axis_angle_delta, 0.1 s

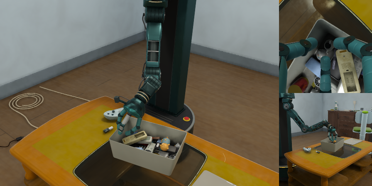R 621 231 139, 45 -23 -86, -88 -29 -38, 32, tips 0 -24 152, 21 12 152, -21 12 152. Camera 1376 888 905, -69 -52 -50, -61 79 2

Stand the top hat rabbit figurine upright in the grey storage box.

position: -0.1 0.0 0.2; rotation: 1.00 -0.05 0.01 0.7; gripper: 3.7; thumb: 0.0 -0.4 0.0; index: 0.3 0.2 0.0; middle: -0.4 0.2 0.0
